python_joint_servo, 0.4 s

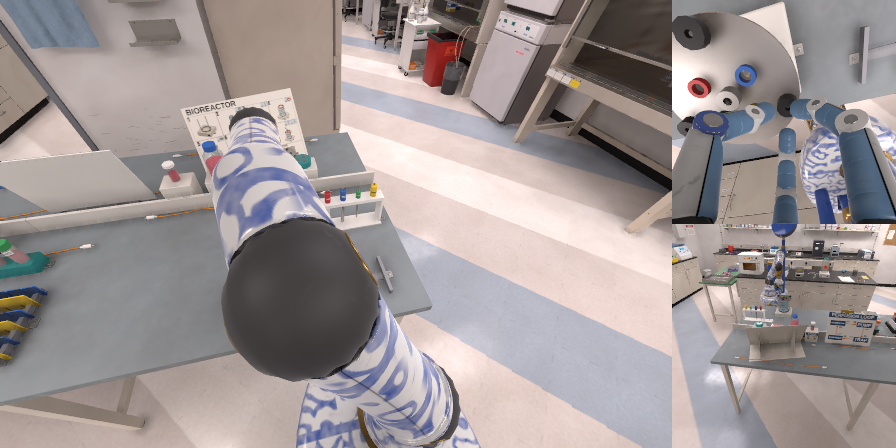R joints -88 23 -78 102 24 75 138, 417 179 229, 0 0 -100, -69 -72 0, 22, tips 0 -18 146, 17 6 146, -15 13 146. Torso joints 527. Base. Head -12 48. Camera 17 135 690, 66 -14 -74, -21 -98 0
arm.servo_j([-1.540, 0.406, -1.360, 1.773, 0.410, 1.307, 2.417])
arm.gripper.move(0.022)
arm.move_thumb(0.000, -0.018, 0.146)
arm.move_index(0.017, 0.006, 0.146)
arm.move_middle(-0.015, 0.013, 0.146)
torso.move(0.527)
base.move(0.000, 0.000, 0.000)
head.move(-0.209, 0.837)

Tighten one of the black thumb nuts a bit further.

arm.servo_j([-1.444, 0.323, -1.147, 1.740, 0.302, 1.281, 1.844])
arm.gripper.move(0.034)
arm.move_thumb(0.000, -0.025, 0.146)
arm.move_index(0.022, 0.012, 0.147)
arm.move_middle(-0.021, 0.014, 0.147)
